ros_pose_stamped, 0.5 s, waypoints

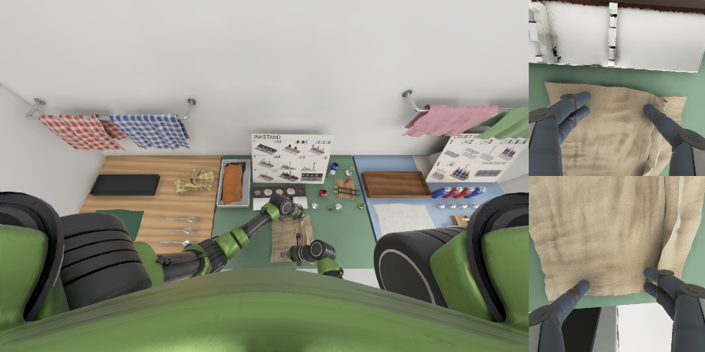R 144 -145 26, 0 0 -100, 0 -100 0, 74, tips 0 -47 146, 12 45 147, -12 45 147. L 329 -139 27, 0 0 -100, 0 -100 0, 73, tips 0 45 146, 12 -44 147, -12 -46 147. Base. Head 0 63. Camera 94 -1 959, 46 0 -89, 0 -100 0
right_pose: {position: {x: 0.1437, y: -0.1446, z: 0.0260}, orientation: {x: -1.000, y: 0.000, z: 0.001, w: 0.001}}
right_gripper: {position: 0.0741}
right_thumb: {thumb_x: 0.0000, thumb_y: -0.0466, thumb_z: 0.1457}
right_index: {index_x: 0.0115, index_y: 0.0446, index_z: 0.1467}
right_middle: {middle_x: -0.0115, middle_y: 0.0447, middle_z: 0.1467}
left_pose: {position: {x: 0.3287, y: -0.1392, z: 0.0269}, orientation: {x: 1.000, y: 0.000, z: 0.001, w: 0.002}}
left_gripper: {position: 0.0728}
left_thumb: {thumb_x: 0.0000, thumb_y: 0.0453, thumb_z: 0.1456}
left_index: {index_x: 0.0115, index_y: -0.0435, index_z: 0.1466}
left_middle: {middle_x: -0.0115, middle_y: -0.0456, middle_z: 0.1469}
base: {forward: 0.0000, left: 0.0000, turn_left: 0.000}
head: {pan: 0.002, tilt: 1.093}

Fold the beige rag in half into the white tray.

right_pose: {position: {x: 0.1433, y: -0.1436, z: 0.0260}, orientation: {x: -1.000, y: 0.003, z: 0.000, w: -0.003}}
right_gripper: {position: 0.0425}
right_thumb: {thumb_x: 0.0000, thumb_y: -0.0256, thumb_z: 0.1428}
right_index: {index_x: 0.0115, index_y: 0.0281, index_z: 0.1447}
right_middle: {middle_x: -0.0115, middle_y: 0.0283, middle_z: 0.1447}
left_pose: {position: {x: 0.3288, y: -0.1392, z: 0.0267}, orientation: {x: 1.000, y: -0.001, z: 0.003, w: 0.003}}
left_gripper: {position: 0.0593}
left_thumb: {thumb_x: 0.0000, thumb_y: 0.0391, thumb_z: 0.1457}
left_index: {index_x: 0.0115, index_y: -0.0390, index_z: 0.1467}
left_middle: {middle_x: -0.0115, middle_y: -0.0393, middle_z: 0.1470}
base: {forward: 0.0000, left: 0.0007, turn_left: 0.000}
